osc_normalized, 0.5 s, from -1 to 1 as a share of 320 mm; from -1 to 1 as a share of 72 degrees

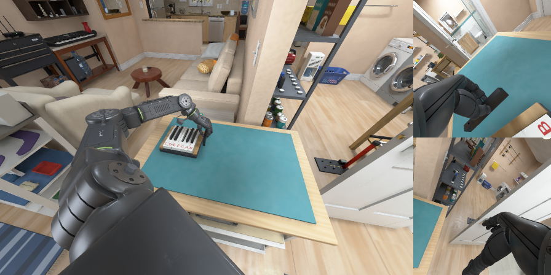R 517 -217 1413, 0 0 -100, 100 0 0, 81, tips 13 -10 103, 18 89 104, 3 90 105, -11 90 102, -24 88 86. L 481 397 929, 2 -3 -100, -50 86 -4, 6, tips 12 -30 105, 17 -50 106, 3 -49 105, -11 -48 102, -23 -45 92. Base. Head 42 46. Camera 113 55 1433, 52 46 -72, 67 -74 0

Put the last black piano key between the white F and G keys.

[0.000, 0.001, 0.000, 0.000, 0.000, 0.000, -1.00, 0.000, 0.000, 0.000, 0.000, 0.000, 0.000, 0.000, 0.000, 0.000, 0.000, 0.000, 0.000, 0.000, 0.000, 0.000, -0.085, 0.279, -0.022, -0.003, 0.000, -0.037, 1.00, 0.000, 0.000, 0.000, 0.000, 0.000, 0.000, 0.000, 0.000, 0.000, 0.000, 0.000, 0.000, 0.000, 0.000, 0.000, 0.000, 0.000, 0.000, 0.000, 0.000]
